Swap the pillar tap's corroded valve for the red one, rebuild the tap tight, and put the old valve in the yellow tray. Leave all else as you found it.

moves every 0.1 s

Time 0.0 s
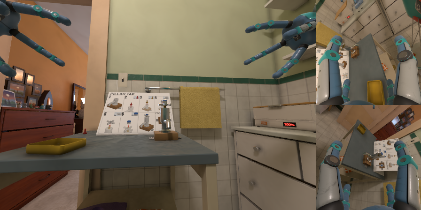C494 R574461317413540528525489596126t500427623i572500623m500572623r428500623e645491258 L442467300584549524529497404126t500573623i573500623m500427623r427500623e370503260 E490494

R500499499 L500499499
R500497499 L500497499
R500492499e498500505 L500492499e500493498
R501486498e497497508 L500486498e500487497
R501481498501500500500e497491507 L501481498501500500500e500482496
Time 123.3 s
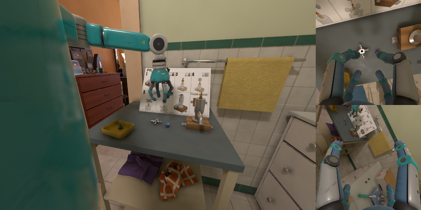C519 R613453196488540591598489518126t500427623i572500623m500572623r428500623e595492116 L505538368507600507592491538050t500532623i532500623m500468623r468500623e431476352 E555519

L480550504491470505500
L488545502494477504500
L494537500496484502500
L498520499499492501500
L499506500
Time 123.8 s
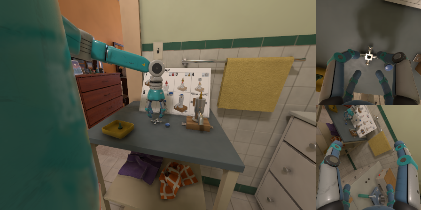C519 R613453196488541591598489518126t500427623i572500623m500572623r428500623e595492116 L500557369500600500576500565050t500532623i532500623m500468623r468500623e432485352 E555519

L500499500500500500500
hold
hold
L500506499500499500500t500496500i496500500m500504500r504500500
L501513499500498500500t500497499i496500499m500504499r505500499
L500517500500498500500t500494498i491500497m500509497r510500497
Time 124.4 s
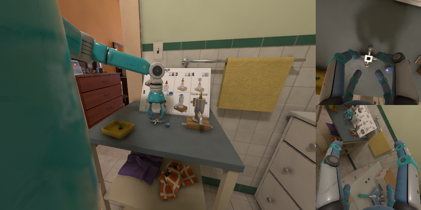C519 R613453196488541591598489518126t500427623i572500623m500572623r428500623e595492116 L501561369500600500575500566045t500529623i530500623m500471623r470500623e433487353 E555519

L500516500t500499500i499500500m500501500r501500500
L499512499t500497499i496500499m500504499r504500499
L499507500t500501502i502500502m500498502r498500502
Lt500499500i498500500m500503500r503500500
L500500499t500502501i502500501m500498501r498500501
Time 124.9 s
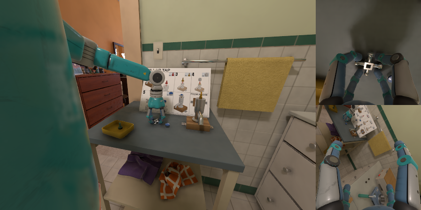C519 R613453196488541591598489518126t500427623i572500623m500572623r428500623e595492116 L501567369500600500574500567040t500527623i526500622m500474623r474500623e434490352 E555519

Lt500501500
Li501500501
Lt500496500i497500500m500503500r504500500
Li496500500m500504500
L500499500500499500500t500496500i495500500r505500500
Lt500496500i496500500m500504500r505500500
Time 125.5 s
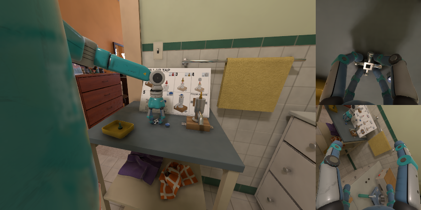C519 R613453196488541591598489518126t500427623i572500623m500572623r428500623e595492116 L501567369500600500574500567034t500524623i523500623m500477623r477500623e434490352 E555519

Lt500496500i496500500m500504500r505500500
L499499500500499500500t500496500i496500500m500504500r505500500
Lt500496500i496500500m500504500r505500500
Lt500496500i496500500m500504500r505500500
Lt500496500i496500500m500504500r505500500
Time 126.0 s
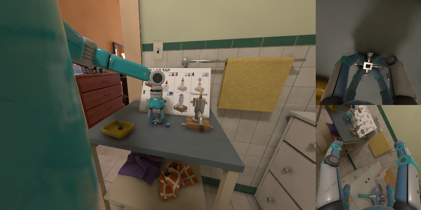C519 R613453196488541591598489518126t500427623i572500623m500572623r428500623e595492116 L501567369500600499573500568023t500518623i519500623m500481623r483500624e434490353 E555519

L499499500500501500500t500496500i500500501m500505500r501500500
Lt500497499i495500498m500504498r506500497
Lt500493497i489500495m500510495r512500494
L500497499501501500500t500489494i483500491m500516491r518500490
L501481499501501499500
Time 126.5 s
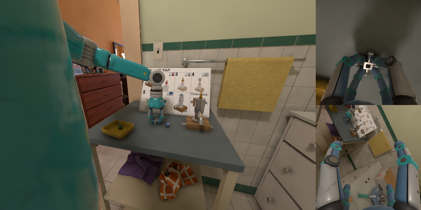C519 R613453196488541591598489518126t500427623i572500623m500572623r428500623e595492116 L501566369500600500574500567019t500516623i517500623m500484622r484500623e434490352 E555519

L502462500502501498500
L505448499505500496500m500514493
L510443497507500495500
L518443496508501494500e499475499
L525446496507502494500
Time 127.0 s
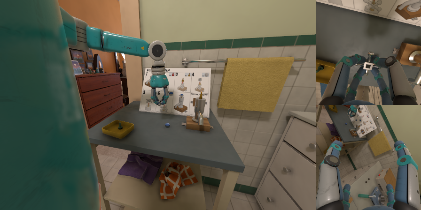C519 R613453196488541591598489518126t500427623i572500623m500572623r428500623e595492116 L507538368509599511575486565019t500516623i516500622m500484622r484500623e431477352 E555519

L534452495504501497500
L541459493501501500500
L549468492497501503500
L554476492494501505500
L556486491492501506500
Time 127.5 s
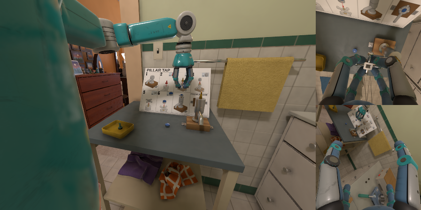C519 R613453196488541591598489518126t500427623i572500623m500572623r428500623e595492116 L532520363506600506576491564019t500516623i516500622m500484622r484500623e454479355 E555519

L555493490493501506500
L545501491495501504500
L533505494498501502500
L516505497
L504502499
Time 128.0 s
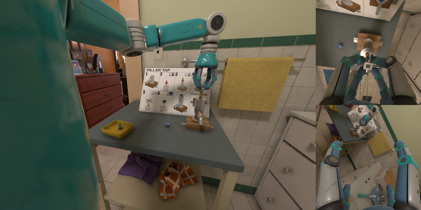C519 R613453196488541591598489518126t500427623i572500623m500572623r428500623e595492116 L550522360500600500577500563019t500516623i516500622m500484622r484500623e479481351 E555519

L499500500
hold
hold
L500503499500499500500
L499508498500498500500
